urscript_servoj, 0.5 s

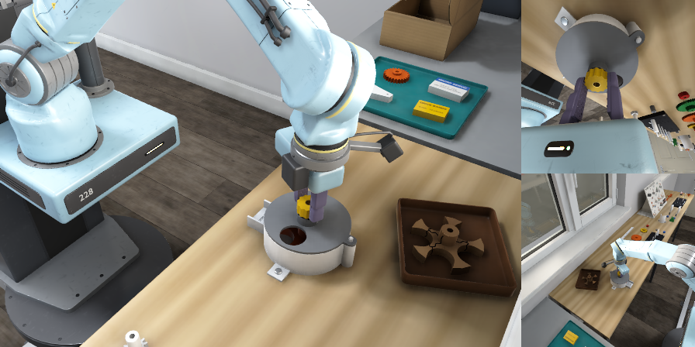R joints -18 42 -29 82 2 73 82, 645 4 78, 0 0 -100, 88 -48 0, 30. Torso joints 362. Camera 857 -409 518, -45 62 -64, 81 59 0
servoj([-0.3076, 0.7379, -0.5138, 1.4228, 0.0307, 1.2716, 1.4386])
rq_move(149)
set_torso([0.362])

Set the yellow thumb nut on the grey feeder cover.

servoj([-0.4869, 0.8064, -0.8563, 1.4919, 0.2643, 1.3459, 2.3710])
rq_move(178)
